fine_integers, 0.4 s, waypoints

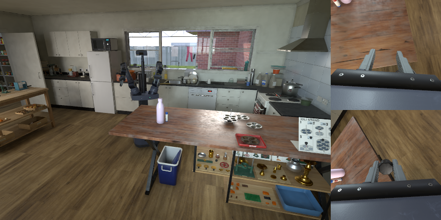R 497 -401 360, 55 -26 -80, -79 -46 -40, 30. L 528 90 364, 43 -42 -80, -69 -73 0, 48. Base. Camera 3056 -513 894, -90 27 -34, 28 96 0
49693,-40085,36030,-24285,15832,-9684,3006,52752,9049,36381,25764,-10255,8583,4831,0,0,0

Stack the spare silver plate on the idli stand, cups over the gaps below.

49762,-40180,35956,-24291,15830,-9658,6,52816,8943,36350,25792,-10270,8565,4831,-180,3337,-176
